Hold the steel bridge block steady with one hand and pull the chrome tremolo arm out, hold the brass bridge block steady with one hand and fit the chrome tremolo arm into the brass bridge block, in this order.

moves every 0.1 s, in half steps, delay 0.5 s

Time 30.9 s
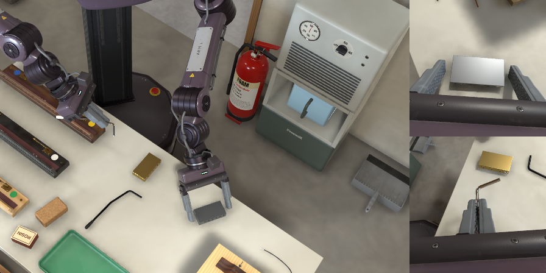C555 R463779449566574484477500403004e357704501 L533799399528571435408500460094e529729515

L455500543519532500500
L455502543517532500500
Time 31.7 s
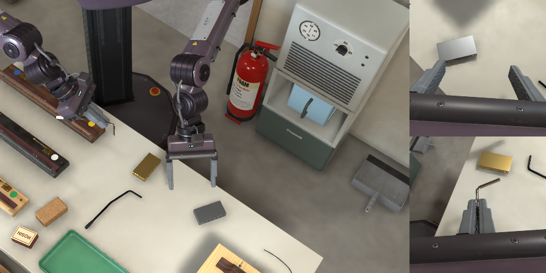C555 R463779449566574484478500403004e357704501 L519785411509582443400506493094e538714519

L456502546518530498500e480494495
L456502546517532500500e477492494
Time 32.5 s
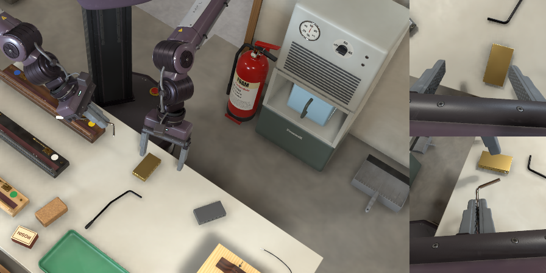C555 R463779449566574484477500403004e357704501 L499786429489594468409503541094e536707520

hold
L503498503
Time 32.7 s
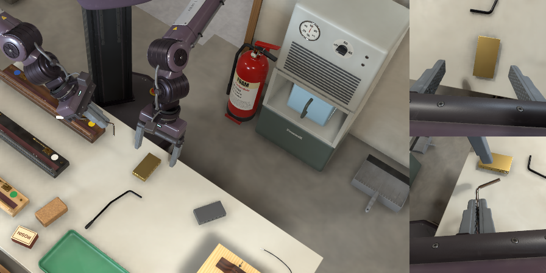C555 R463779449566574484477500403004e357704501 L495786433487596475413501550094e534706520

L501500503499500502470
L496516494
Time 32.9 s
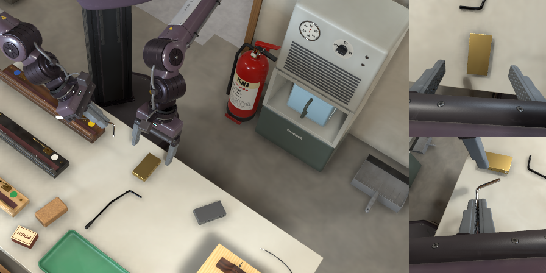C555 R463779449566574484477500403004e357704501 L493787434486597478416500554094e532706519

L490534486
L486544480
L488544481
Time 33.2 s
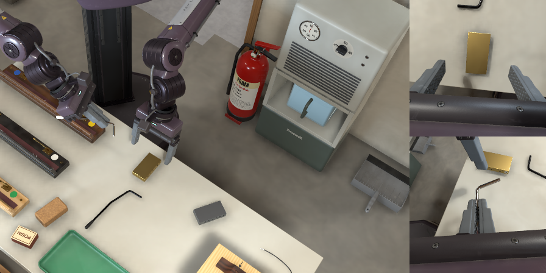C555 R463779449566574484477499403004e357704501 L493787434486597479416500554094e531706519

L490538486
L493528491
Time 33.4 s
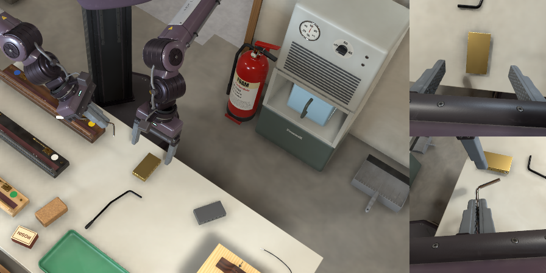C555 R463779449566574484477499403004e357704501 L493787434486597478416500554094e532706519

L497514497
L501504503
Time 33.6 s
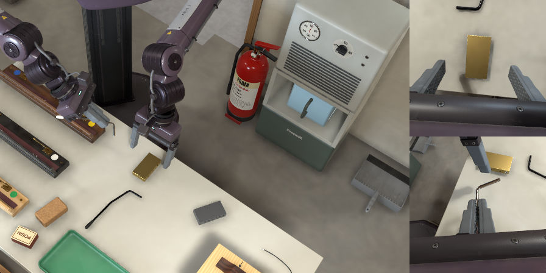C555 R463779449566574484477499403004e357704501 L492791432485597479416499554091e529709518

hold
hold
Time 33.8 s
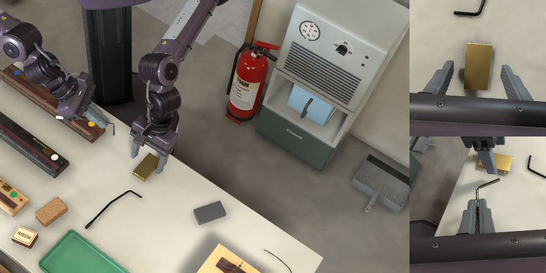C555 R463779449566574484477500403004e357704501 L491796430485597479416499554064e525713516

L501498504498500499460
L501498504498500499460
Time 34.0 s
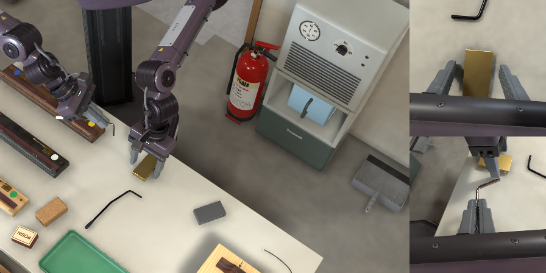C555 R463779449566574484477500403004e357704501 L490799428485597479416499554064e523716515

L501498504500500500460
L503498503500500500460
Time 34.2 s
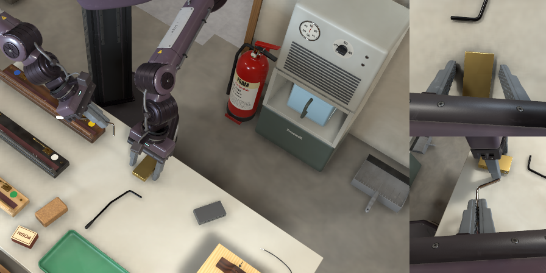C555 R463779449566574484477499403004e357704501 L489800428485597479416499554064e522716515

L503500503500500500460
L502500505500500500490
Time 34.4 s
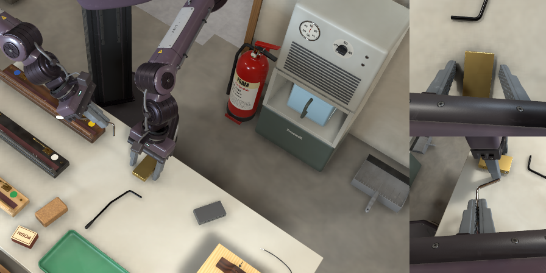C555 R463779449566574484477499403004e357704501 L490800428485597478416499554064e523716515

L501500504500500500490
L501500504500500500490
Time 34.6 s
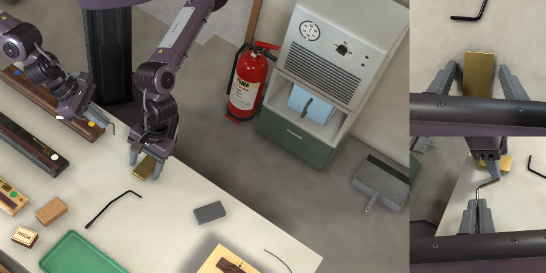C555 R463779449566574484478499403004e357704501 L489800428486596478416500554060e523716515

hold
hold
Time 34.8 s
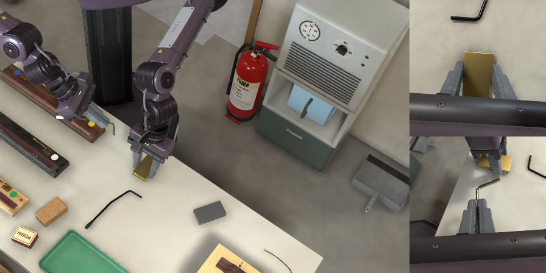C555 R463779449566574484477499403004e357704501 L489800428486596478416500554040e523716515

hold
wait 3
L501476504
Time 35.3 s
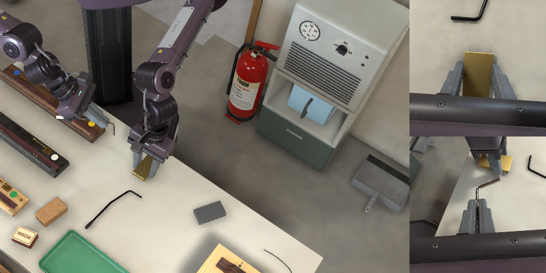C555 R463779449566574484478499403004e357704501 L489800428486596478416500554040e523716515

L501450504500502500500
L499418504500508500500
L497402509500514500500
L491414514500524500500e483456511
L488442515500532500500e482468508
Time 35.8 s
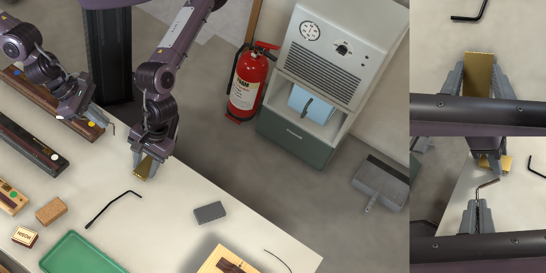C555 R463779449566574484478499403004e357704501 L489800428486596478416500554040e523716515

R503500503500494500500 L486472514500536500500
R504498506500486500500 L486488514500536500500
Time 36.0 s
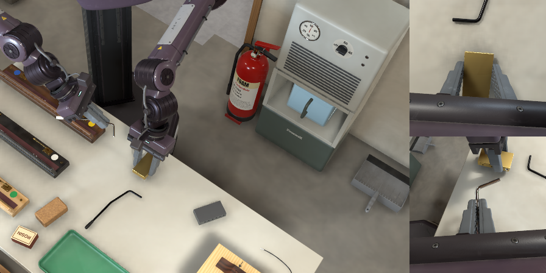C555 R463779449566574484477500403004e357704501 L489795428486597478416500555040e523714515

R504498506500482500500 L488496515500536500500
R504498508500480500500 L488496515500536500500
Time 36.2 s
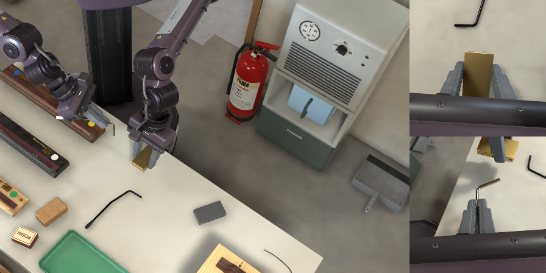C555 R463779449566574484478500403004e357704501 L489785428485597479419500559040e522708517

R506498508503480499500 L488496517500534500500
R506498508503482499500 L490496516500532500500
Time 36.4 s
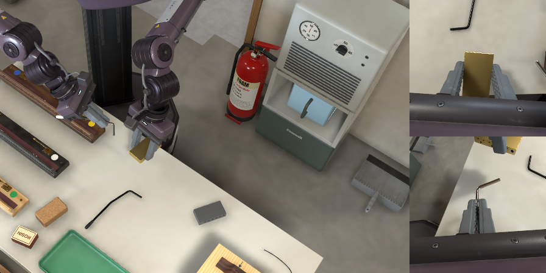C555 R463779450566574484477499403004e357704501 L487778430482597481427500569040e521704518

R508498501500484500500 L493498513500524500500
R512498496500490500500 L497498509500516500500
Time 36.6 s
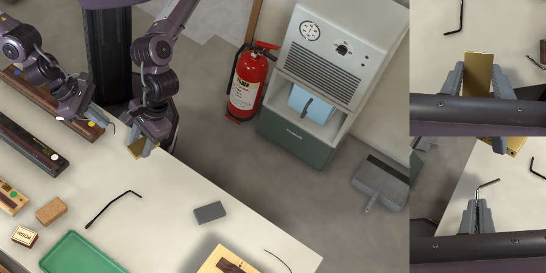C555 R464779450567574488482500402004e357704500 L486778431480597484438500578040e520703518

R510496497500494500500
L500496506
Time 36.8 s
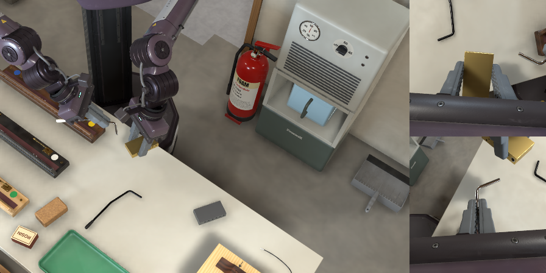C555 R464779450567574493490500401004e358703499 L484777432478597487449500586040e518703518

L500496506
hold
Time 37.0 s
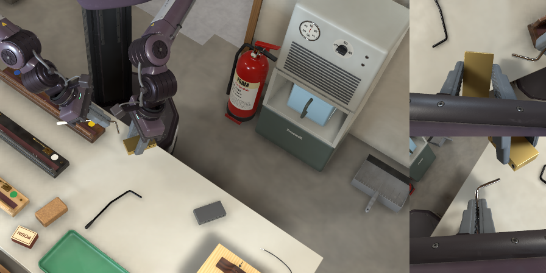C555 R465779451568573499497501400004e360703498 L483777433476597490460500592040e517702518

hold
hold
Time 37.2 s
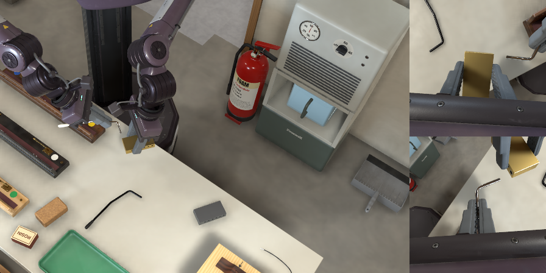C555 R466779450568573502501501400004e362702497 L482778434476597492466499594040e516702518

hold
R499500502
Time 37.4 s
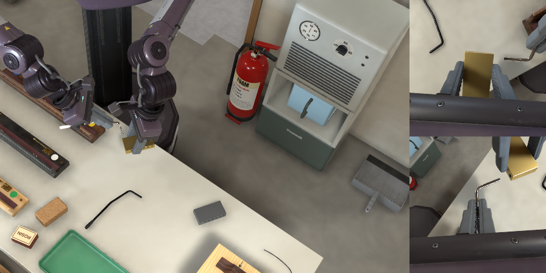C555 R466779449568573503503501400004e363702497 L482778434476597492467499594040e516702518

hold
hold
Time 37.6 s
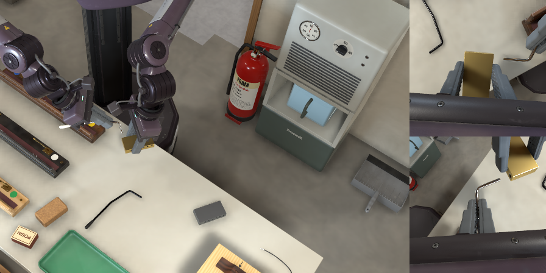C555 R466779450568573502503501400004e362702497 L482777434476597492467499594040e516702518

hold
R506496496
R508494490
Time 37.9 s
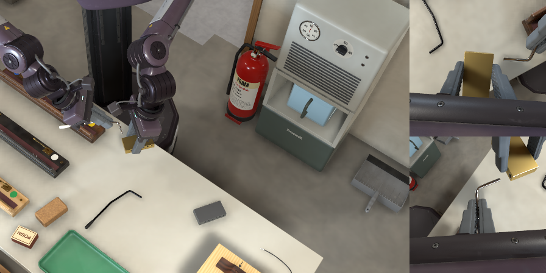C555 R466779449568573502503501400004e362702497 L482778434476597492467499594040e516702518

R508494490
R506496494
R503498497
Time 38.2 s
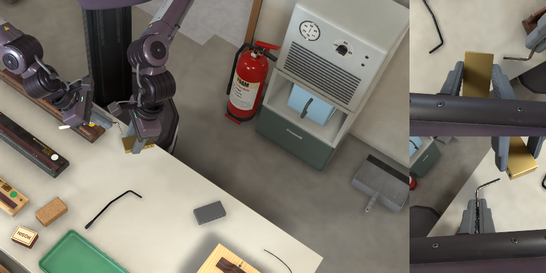C555 R466779449568573502503501400004e362702497 L482777434476597492467499594040e516702518

R501498498
R501498498
